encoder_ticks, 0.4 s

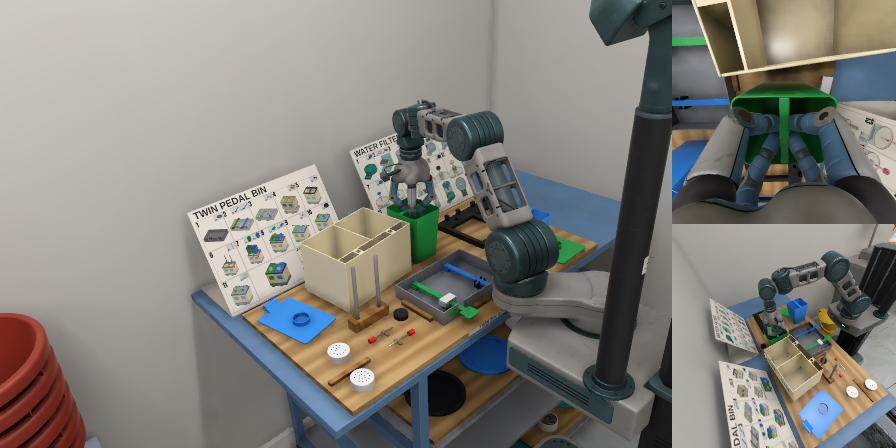R joints -41 56 32 73 0 74 31, 627 -6 166, 0 0 -100, 70 -72 0, 17, tips 0 -17 156, 18 0 156, 0 18 157, -17 0 156. Torso joints 576. Base. Camera -431 1003 926, 72 -50 -48, -61 -79 -10
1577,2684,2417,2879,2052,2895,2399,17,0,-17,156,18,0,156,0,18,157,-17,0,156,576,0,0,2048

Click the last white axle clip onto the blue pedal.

1575,2686,2397,2882,2052,2912,2398,2,0,-7,151,0,0,146,0,-1,146,1,0,147,576,0,0,2048
